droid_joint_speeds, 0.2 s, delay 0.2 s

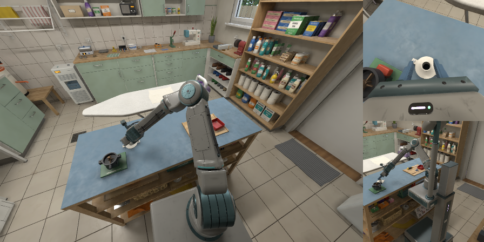R joints 14 54 58 115 -121 33 -90, 571 310 68, 52 38 -76, 59 -81 0, 52. Torso joints 553. Base. Head -18 44. Camera 2 125 708, 68 -22 -70, -30 -95 0

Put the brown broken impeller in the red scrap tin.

[-0.07, -0.16, 0.27, 0.27, 0.08, 0.12, 0.08, 0.73, 0.003, 0.000, 0.000, 0.00, 0.00, 0.00]
